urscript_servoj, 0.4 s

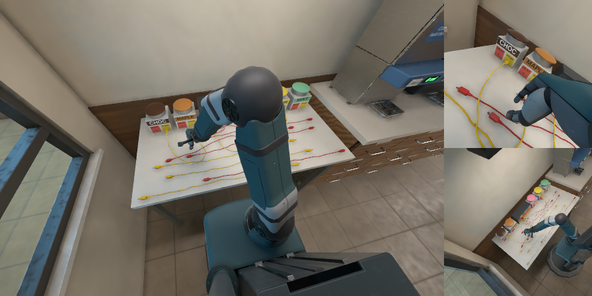R joints -24 22 127 -7 20, 505 227 91, -4 21 -98, 99 14 -1, 11, tips 16 28 124, 15 66 126, 6 43 74. Torso joints 612. Base. Head -12 55. Camera 11 158 733, 56 -12 -82, -21 -98 0
servoj([-0.4195, 0.3773, 2.2209, -0.1233, 0.3553])
rq_move(225)
set_thumb([0.016, 0.028, 0.124])
set_index([0.015, 0.066, 0.126])
set_middle([0.006, 0.043, 0.074])
set_torso([0.612])
set_base([0.000, 0.000, 0.0000])
set_head([-0.2106, 0.9589])

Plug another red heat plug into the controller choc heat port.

servoj([-0.3900, 0.4690, 2.3226, -0.3453, 0.6002])
set_thumb([0.015, 0.029, 0.124])
set_index([0.015, 0.066, 0.125])
set_middle([0.006, 0.044, 0.074])
set_base([0.000, 0.000, -0.0003])
set_head([-0.2080, 0.9575])
